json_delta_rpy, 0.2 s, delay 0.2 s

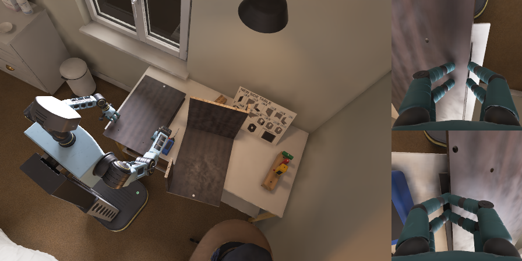R 461 -97 776, -6 32 -94, -17 93 33, 0, tips 18 -15 128, 19 -7 119, -19 -8 119, -19 -16 129. L 401 230 779, 6 -31 -95, -17 93 -31, 20, tips 18 26 132, 19 -11 129, -19 -11 129, -19 26 132. Base. Camera 13 -597 2448, 37 18 -91, 59 -80 8

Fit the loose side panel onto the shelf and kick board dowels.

{"right": {"position": {"x": -2.3, "y": 2.6, "z": 1.7}, "rotation": {"roll": -0.2, "pitch": -0.2, "yaw": 0.0}, "thumb": {"thumb_x": 0.0, "thumb_y": -7.7, "thumb_z": 3.4}, "index": {"index_x": 0.0, "index_y": 9.7, "index_z": 3.9}, "middle": {"middle_x": 0.0, "middle_y": 9.6, "middle_z": 4.9}, "ring": {"ring_x": 0.0, "ring_y": -11.5, "ring_z": 6.2}}, "left": {"position": {"x": -2.1, "y": 2.7, "z": 0.2}, "rotation": {"roll": -0.2, "pitch": -0.2, "yaw": 0.0}, "grip": 0.00, "thumb": {"thumb_x": 0.8, "thumb_y": -16.1, "thumb_z": -11.5}, "index": {"index_x": 0.0, "index_y": 20.8, "index_z": -17.6}, "middle": {"middle_x": 0.0, "middle_y": 20.9, "middle_z": -17.5}, "ring": {"ring_x": 0.0, "ring_y": -22.1, "ring_z": -19.3}}, "base": {"forward": -32.5, "left": 35.0, "turn_left": 0.1}}
